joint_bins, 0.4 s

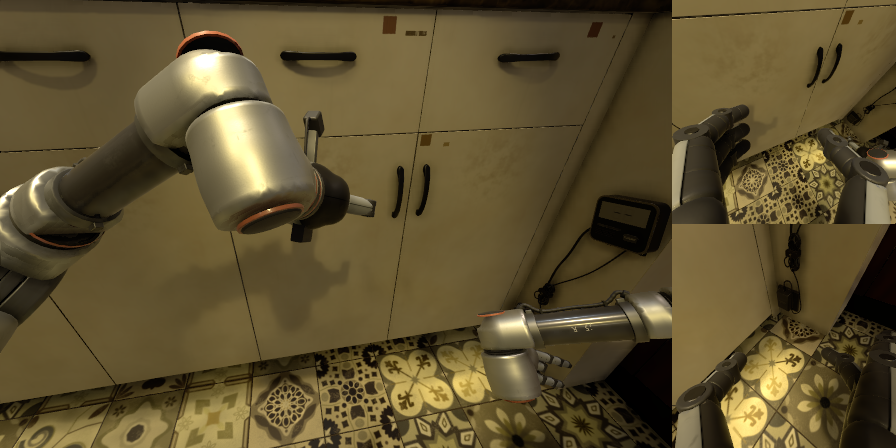R joints 90 72 -128 124 -162 89 37, 440 -541 263, 47 -67 -57, -82 -58 0, 87, tips 0 -53 145, 23 100 131, 0 51 147, -23 102 130. L joints 93 7 -57 110 -131 96 -32, 510 -113 670, 73 -43 -53, -51 -86 0, 79, tips 0 49 145, 23 -47 147, 0 -48 147, -23 -48 147. Torso joints 119. Base. Head -14 32. Camera 137 -22 872, 83 -21 -52, -25 -97 0

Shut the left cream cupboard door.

done
